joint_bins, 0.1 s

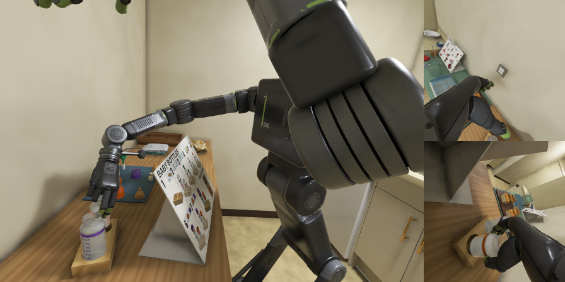R joints 75 21 -93 55 121 -49 -96, 597 -55 925, 36 9 -93, -26 97 0, 49, tips 15 13 124, 24 77 126, 6 77 125, -10 43 56, -22 42 51. L joints 87 35 -35 102 49 -103 107, 546 190 1405, 54 -61 -58, -69 -71 12, 96, tips 15 12 123, 21 -106 124, 4 -106 125, -13 -107 122, -28 -104 102. Torso joints 391. Base. Camera 474 530 1300, -33 -91 -26, -94 32 9

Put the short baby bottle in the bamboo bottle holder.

128 126 128 125 129 126 128 90 128 128 128 128 128 128 128 128 128 128 128 128 128 128 128 128 128 128 128 128 128 128 255 128 128 128 128 128 128 128 128 128 128 128 128 128 128 128 128 128 128 128
